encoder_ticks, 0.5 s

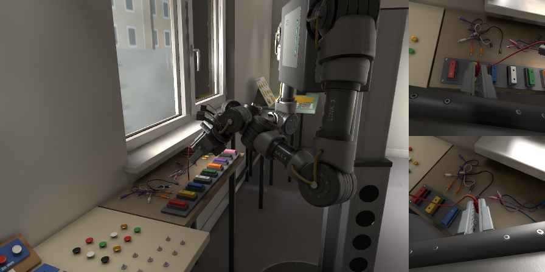R joints -3 10 -39 122 30 -66 -15, 462 -100 891, 71 22 -67, 38 -92 9, 8. L joints 3 17 -47 126 24 -73 3, 443 80 908, 65 -29 -70, -42 -91 -2, 8. Torso joints 830. Base. Camera 343 959 1235, 7 -96 -27, -100 -7 -2
2018,2167,1601,3434,2393,1301,1878,8,2081,2240,1514,3480,2316,1219,2078,8,830,0,0,2048

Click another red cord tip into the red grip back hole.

1998,2159,1603,3438,2395,1340,1905,0,2061,2260,1521,3440,2334,1327,2094,0,830,0,0,2048
